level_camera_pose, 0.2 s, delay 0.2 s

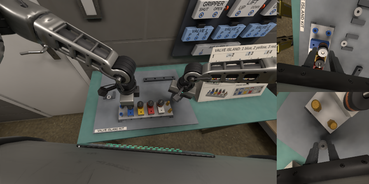R 209 465 253, 0 100 0, -91 0 42, 24. L -41 394 193, 0 100 0, -5 0 100, 34. Base. Head 4 57. Camera 1329, 0 84 54, 100 0 0
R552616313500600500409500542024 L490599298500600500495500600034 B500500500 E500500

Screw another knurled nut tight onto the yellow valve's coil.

R548598311500600500401500514001 L487595299500600500475500597034
